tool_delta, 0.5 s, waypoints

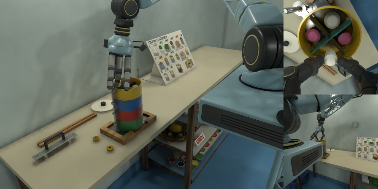R -118 346 851, -19 98 -10, 15 -7 -99, 27, tips 0 -26 176, 30 114 166, 0 24 178, -30 113 166. Base. Camera 592, -2 45 89, 100 4 0

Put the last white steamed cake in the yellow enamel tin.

R503501517500500500485t500503499i500504497m500496499r500500500 B500500500
